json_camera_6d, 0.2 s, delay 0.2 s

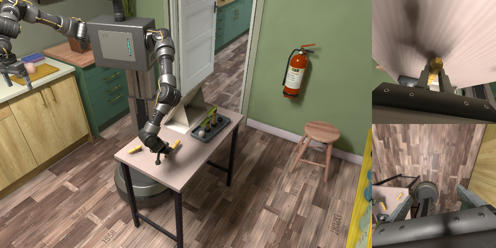R -816 -189 1304, 1 80 60, -96 -16 23, 110. L -105 173 1590, 26 32 91, -89 -29 35, 23. Base. Camera 1134, -1 -80 -60
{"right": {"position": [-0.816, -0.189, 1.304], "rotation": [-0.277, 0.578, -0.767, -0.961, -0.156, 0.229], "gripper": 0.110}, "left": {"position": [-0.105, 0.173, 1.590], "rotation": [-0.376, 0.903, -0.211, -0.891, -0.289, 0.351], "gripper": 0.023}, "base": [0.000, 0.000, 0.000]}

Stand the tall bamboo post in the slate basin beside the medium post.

{"right": {"position": [-0.815, -0.190, 1.304], "rotation": [-0.277, 0.577, -0.768, -0.961, -0.156, 0.229], "gripper": 0.110}, "left": {"position": [-0.044, 0.120, 1.573], "rotation": [-0.620, 0.744, -0.248, -0.769, -0.514, 0.381], "gripper": 0.000}, "base": [0.000, 0.000, 0.000]}
